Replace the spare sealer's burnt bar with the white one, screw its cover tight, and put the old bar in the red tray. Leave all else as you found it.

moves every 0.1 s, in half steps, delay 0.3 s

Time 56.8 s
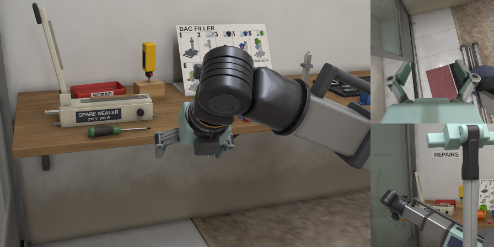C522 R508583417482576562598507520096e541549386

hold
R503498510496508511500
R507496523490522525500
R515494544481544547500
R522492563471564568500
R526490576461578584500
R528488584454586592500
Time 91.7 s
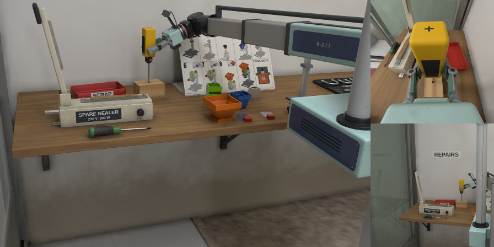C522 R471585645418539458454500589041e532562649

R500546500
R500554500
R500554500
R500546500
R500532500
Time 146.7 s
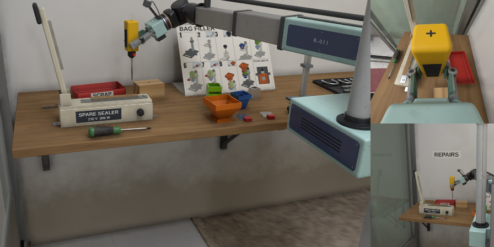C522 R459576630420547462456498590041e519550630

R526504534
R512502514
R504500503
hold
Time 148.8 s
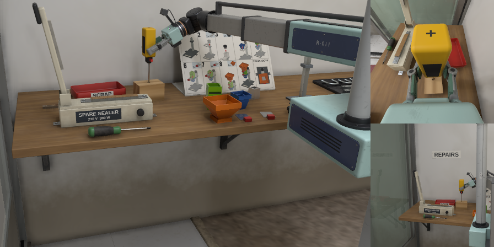C522 R472585645420547462457499590041e532558646

R500546500
R500554500
R500552500
R500546500
R500532500
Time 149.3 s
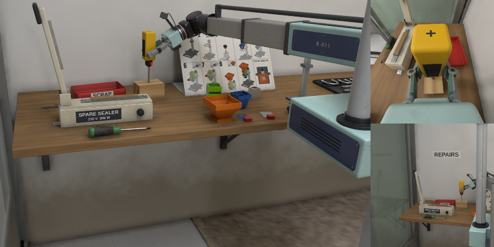C522 R472589645420547462457499590041e531562646

R502520499
hold
hold
hold
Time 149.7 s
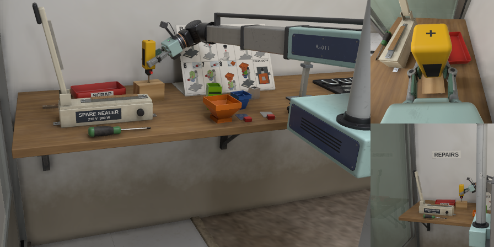C522 R471598645420547462457499590041e531569646

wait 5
R500498500500500500526
hold
hold
hold
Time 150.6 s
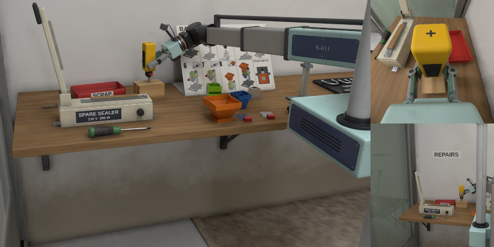C522 R472599645420547462457499590041e532570646

hold
hold
R514498506
R538492519499498498500
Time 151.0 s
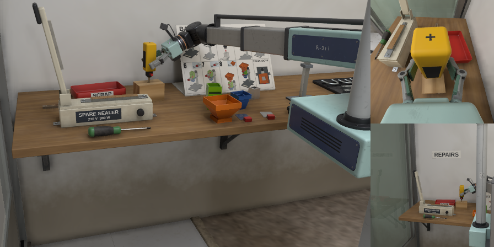C522 R472599645420547462457499590068e531570646

R567484523498498496500
R585476514499498494500
R589468481503498487500
R582460435506500481500
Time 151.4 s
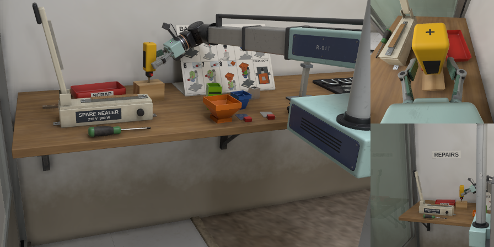C522 R475598647420547462456499590068e533569647

R561454397509502473500
R532456375511502468500
R487466379514504464500
R436484398512504465500
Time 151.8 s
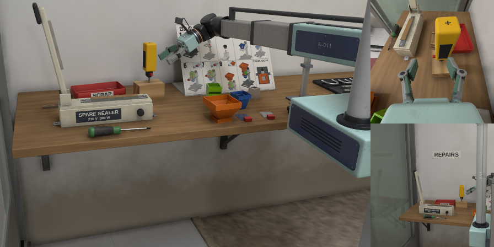C522 R489592642424553462456501590068e545562645

R394500421513504467500
R371512441512502470500
R361520461513502471500
R358526478511504472500
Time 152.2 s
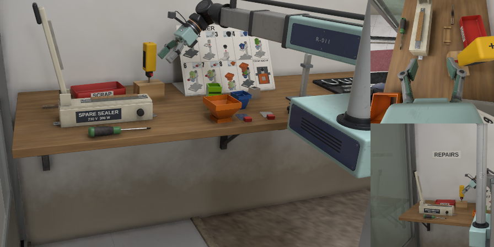C522 R486587623436570469458503591068e541549623

R355532491511504472500
R354536498511504472500
R356536502513504471500
R357536503514504473500
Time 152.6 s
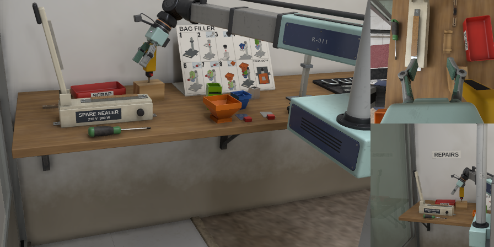C522 R463591616449582475460503592068e514545614

R357536503514504473500
R357538503512504474500
R357538503512506474500
R357538503514506473500
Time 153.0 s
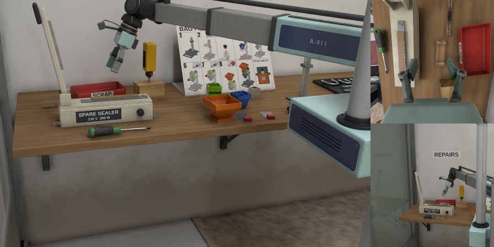C522 R438597616463591482463503593068e484546612

R360540504514506473500
R366548504512504474500
R392560502510502479500
R434574501
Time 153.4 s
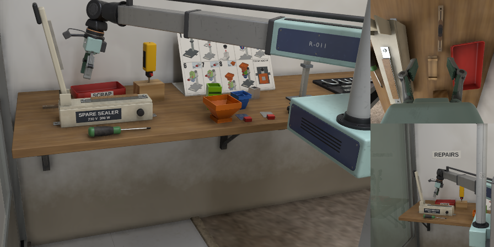C522 R414604617477597490466502594068e452548610

R471568501
R494542501
hold
hold
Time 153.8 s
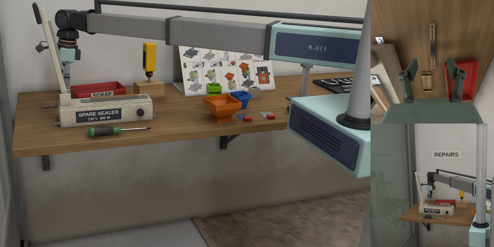C522 R397614617489599496468500595068e427556608

hold
hold
R479498493497502513472
R460498486494502523500
R460498486493500521500
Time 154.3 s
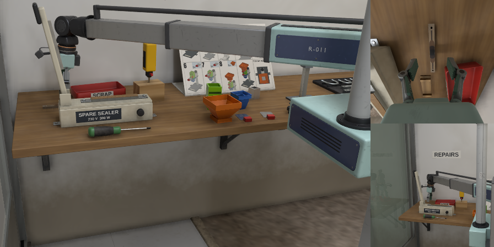C522 R397618617488599496468500595068e426560608

R476498492495500513500
hold
hold
hold
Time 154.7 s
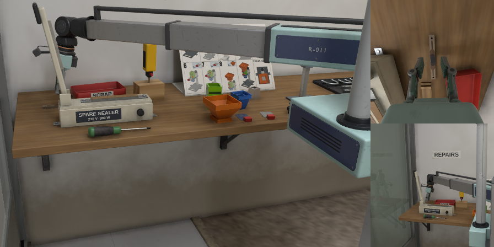C522 R392618615478597493468500595040e426561608

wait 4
R500502500
hold
hold
R500502500
hold
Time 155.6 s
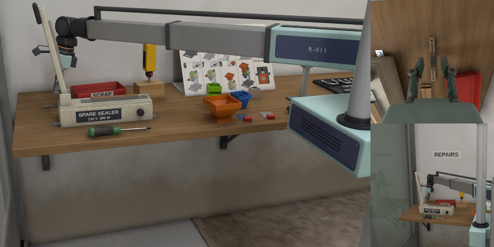C522 R391618615477597493468500595040e426561608

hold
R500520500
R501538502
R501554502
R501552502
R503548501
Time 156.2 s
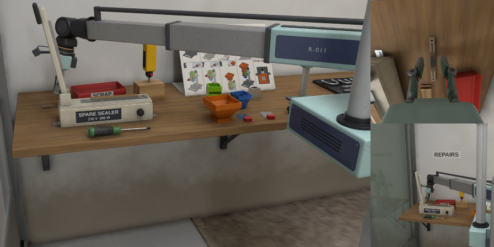C522 R391618615477597493468500595040e426562608

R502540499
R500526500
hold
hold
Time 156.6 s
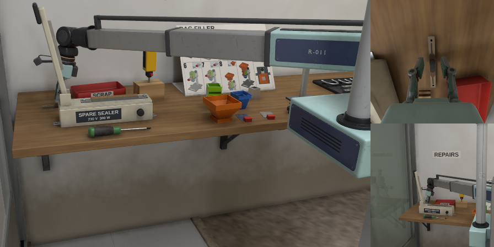C522 R391627615477597492468500595040e426570608

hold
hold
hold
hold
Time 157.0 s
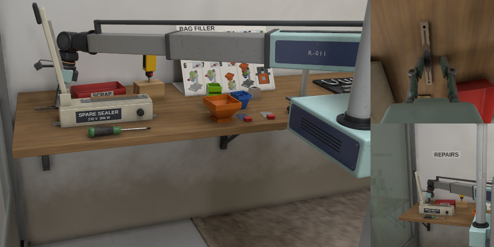C522 R391630615477597493468500595040e426573608

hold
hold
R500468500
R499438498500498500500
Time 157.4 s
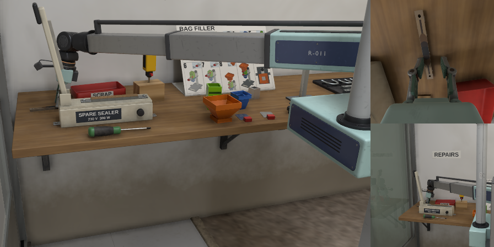C522 R391630615477597492468500595040e426573608

R493424486500496500500
R487436473500494500500
R487464473
R490482485500496500500
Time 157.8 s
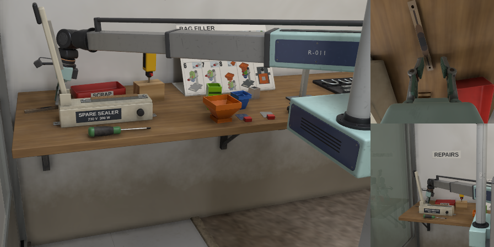C522 R391626615477597492468500595040e426569608

hold
hold
R500500500
hold
